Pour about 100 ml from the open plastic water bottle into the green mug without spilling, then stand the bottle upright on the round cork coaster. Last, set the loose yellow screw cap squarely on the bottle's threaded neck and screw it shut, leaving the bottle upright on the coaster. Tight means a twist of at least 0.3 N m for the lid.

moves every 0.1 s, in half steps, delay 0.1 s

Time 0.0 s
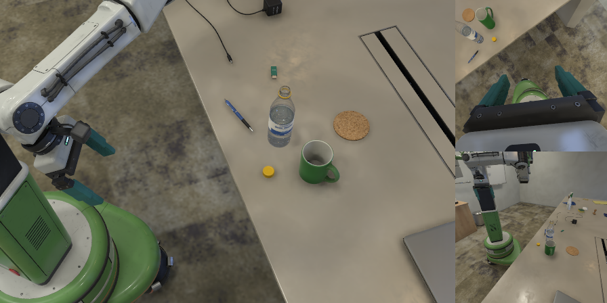C557 R443715374550586495491499400094e468654438

hold
R505504506
R515510519500502497500
R528522536499502496500
R539530550499502493500
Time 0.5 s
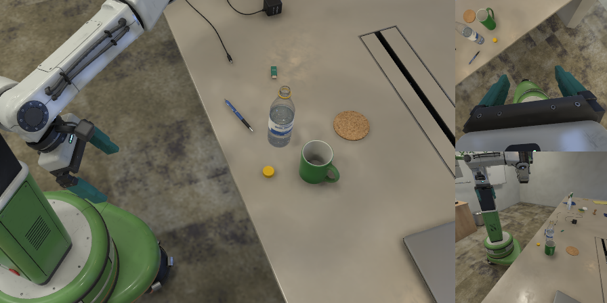C557 R445716376551586494490499400094e469654440

R551538562498502491500e539502553
R558544571497504490500e542502564
R560546577499504488500e539500566
R560546577500504490500
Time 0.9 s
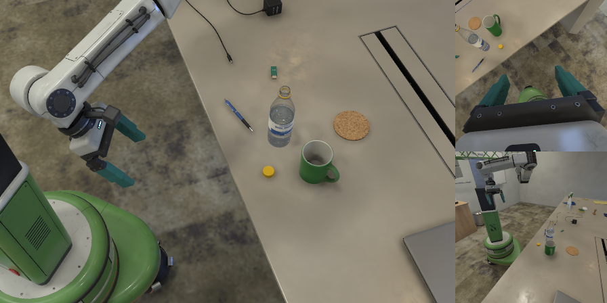C557 R456725390557582492488498401094e477655450

R560544577500504490500
R559546578500504490500
R558546577500504490500e527506567
R556546578499502488500e525506567
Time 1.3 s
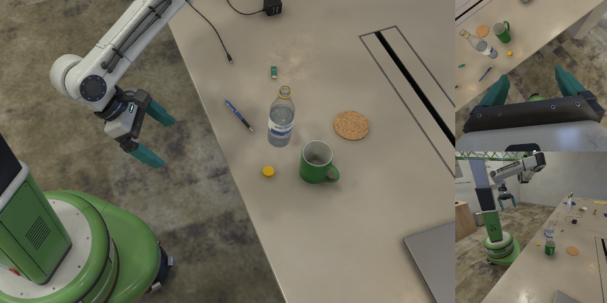C557 R469735406562577489485499401094e485657465

R557544580499502488500e521508570
R556544581500504490500e518508572
R556544581498504491500e514508573
R553544581497504490500e512510574
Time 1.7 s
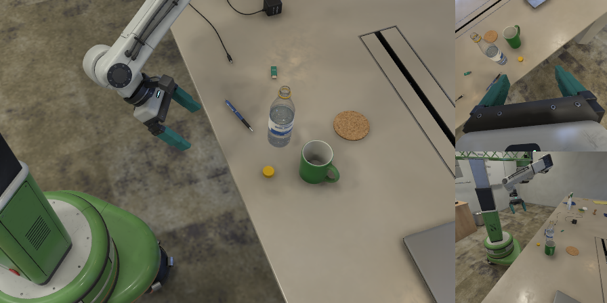C557 R481744423568572487482499402094e489658480

R553544581499504488500e511514575
R551542582500504490500e505514575
R553542583500502490500e504514576
R551544585500504490500e501514576
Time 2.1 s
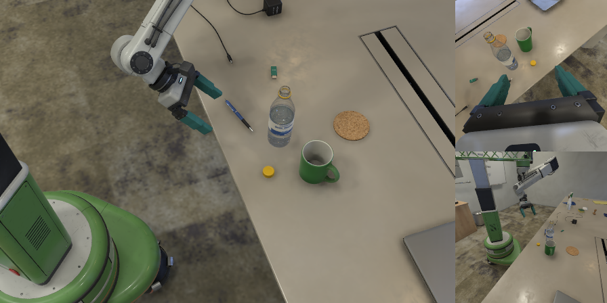C557 R493754440573567484479499402094e492661496

R551544585500504490500e497522584
R550542583498504491500e490542607
R546540578498502491500e486540600
R540536570498502491500e484528584
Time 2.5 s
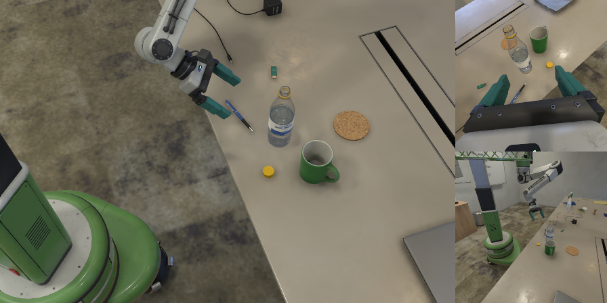C557 R504763458577561481477500403094e491666515

R532528554499502493500e481530576
R522518538499502496500e481528563
R514510522e487516535
Re496502511
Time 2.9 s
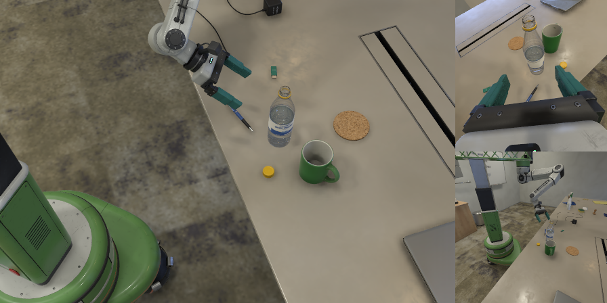C557 R510768468579558480475500403094e487673531

hold
hold
hold
R509508495499500498500
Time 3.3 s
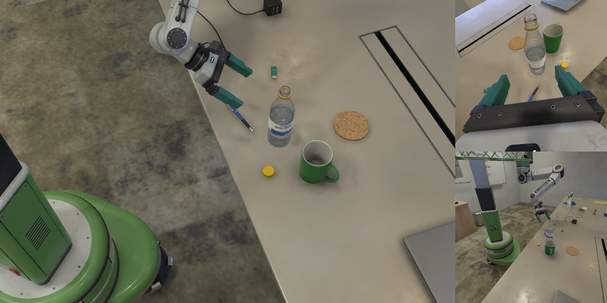C557 R510769468579558480475500403094e487673532

R523520487
R537536479500500497500
R549548472499500496500
R559558469499500496500
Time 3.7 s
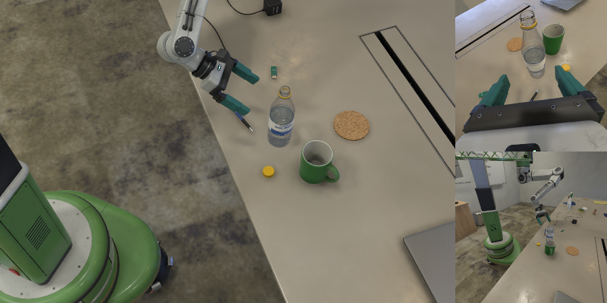C557 R516774465580556479475500403094e488677530

R567562468
R565560472499500498500e502566493
R558552480
R547540489
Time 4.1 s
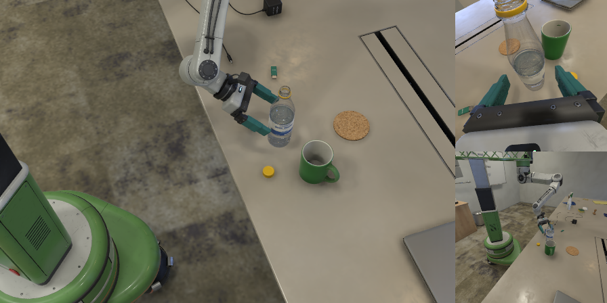C557 R529787459581555479475500403094e490690526

R535526490
R528518493
R521514494e498516501
R512506496e497516502
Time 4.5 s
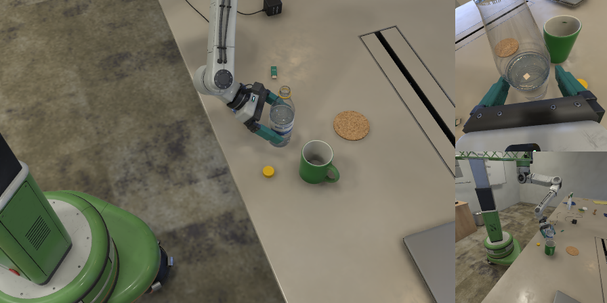C557 R537793457581554479475500403094e490696524

Re498506504
hold
R500500500502500499460
R500500500502500499460
R500500500500500500460
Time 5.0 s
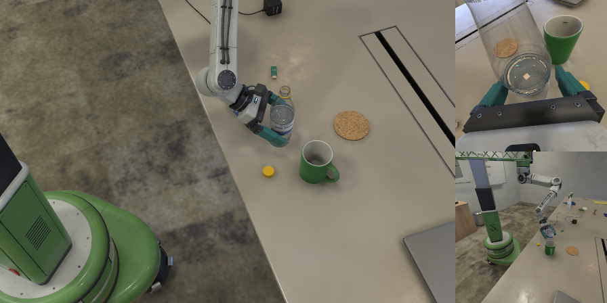C557 R538793456581554479475500403094e490698524

hold
R500500500500500500460
R500500500500500500460
R500500500500500500460
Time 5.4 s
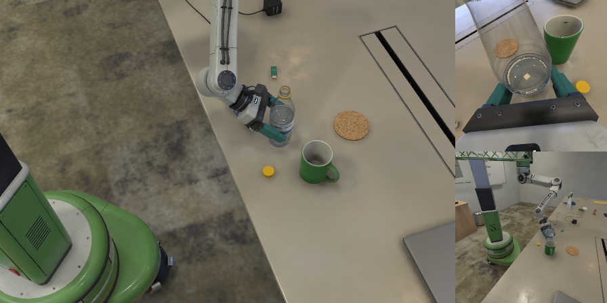C557 R538793456581554479475500403071e490698524

R500500500500500500490
R500500500500500500490
R500500500500500500490
R500500500500500500490
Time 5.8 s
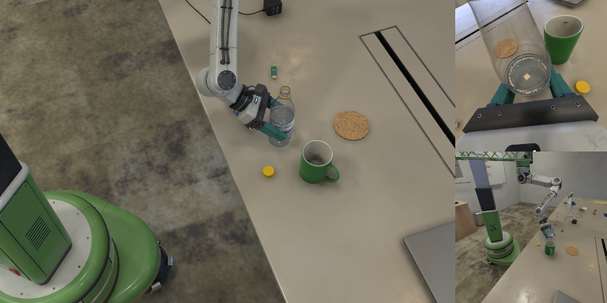C557 R538793456581554479475500403065e490698524

hold
hold
hold
hold
R500484500
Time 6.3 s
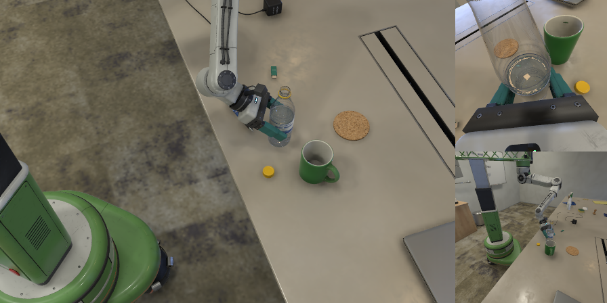C557 R538793456581554479475500403065e490698524

R500464500
R510438500500502500500
R522424503500504500500
R552428508500506500500
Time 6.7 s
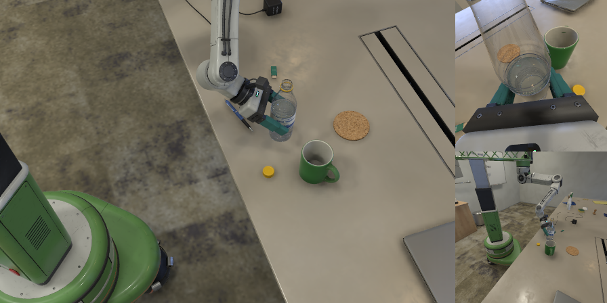C557 R539785457581555478474500403065e490692526

R580444511500510500500
R598456512500512500500e499450496
R598462512500512500500e502456486
R590466511499512498500e502468486
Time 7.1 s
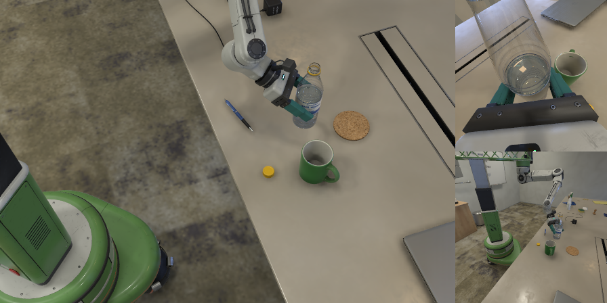C557 R556774459579555473468500405065e490680527

R577470511499510498500
R556478510502508499500
R536484504
R517492502500502500500
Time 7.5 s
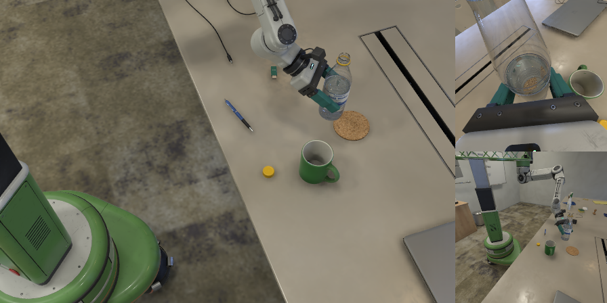C557 R571769460577555467461500408065e490674524

hold
hold
hold
R502506506508500497500
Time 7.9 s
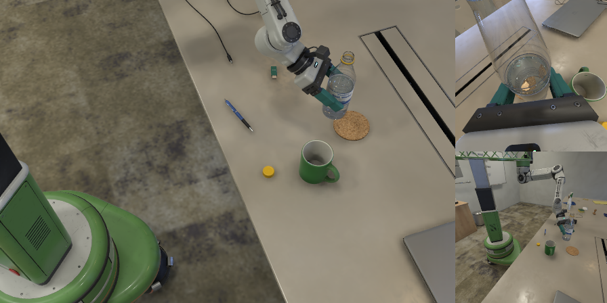C557 R572768461577555467461500408065e490674523

R504516512515500493500e503514495
R504524515523500490500e505524493
R505528516529500488500e507534492
R507528515532500485500e507538489
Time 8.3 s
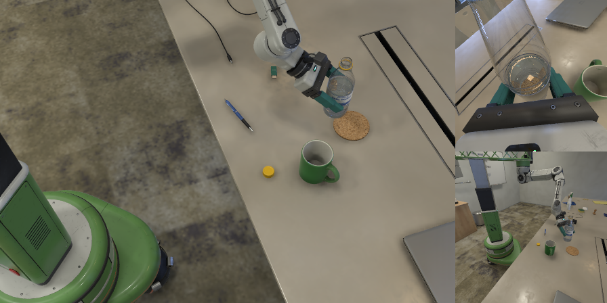C557 R573772463580554474461513409065e491677522

R507528515532500485500
R504526515533500487500e504536489
R503526510533500487500e503544495
R502524509532500485500
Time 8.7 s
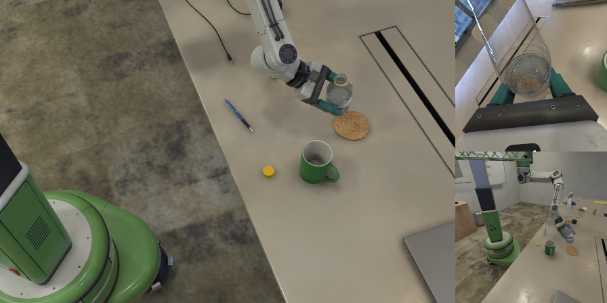C557 R574779466585550486464538415065e492684519

R502522506532500485500e501544489
R501520504532500485500e500552490
R501520504531498488500e499550488
R502516499532500485500e497546487
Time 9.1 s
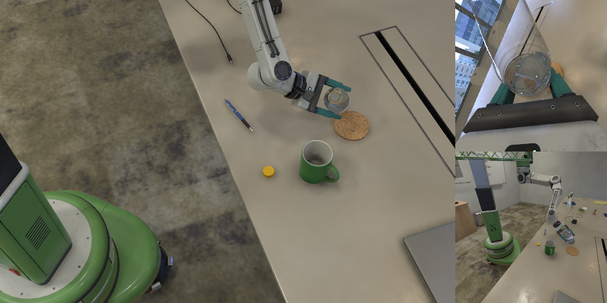C557 R575784468590543497469561427065e493694517

R499514498532500485500e498544481
R496510495532500485500e496540482
R497502492533500487500e499530476
R495500494531500488500e499528476
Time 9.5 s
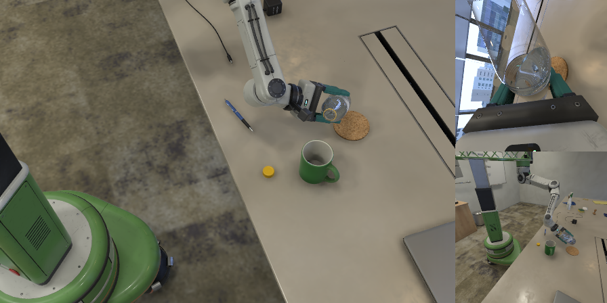C557 R575787467594533506476579443065e492703513

R497496492532500485500e497528477
R496490495532500485500e499522476
R496486495533500487500e500518477
R501478502530500487500e498514491
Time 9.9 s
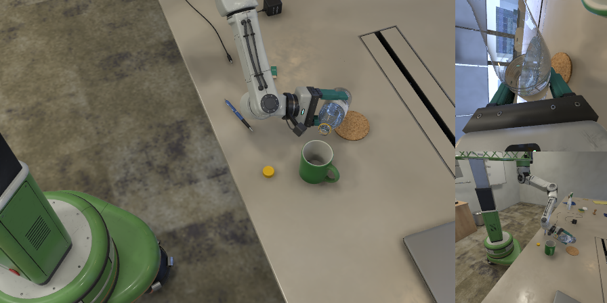C557 R574786466597522513484592464065e492709508

R502474503529500488500e499508493
R501472504526500487500
R501472502523500490500
R500474503519500492500
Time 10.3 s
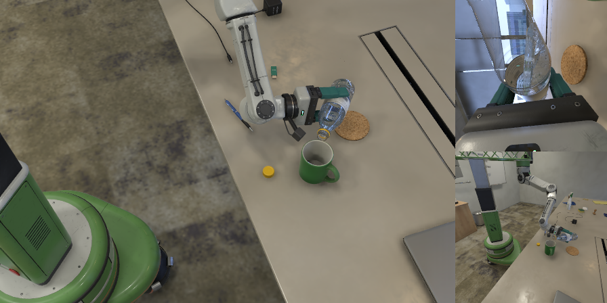C557 R575781467598510516493598483065e492710505

R501474502517500492500
R500478500515500493500
R499480498513500495500
R499484498509500495500
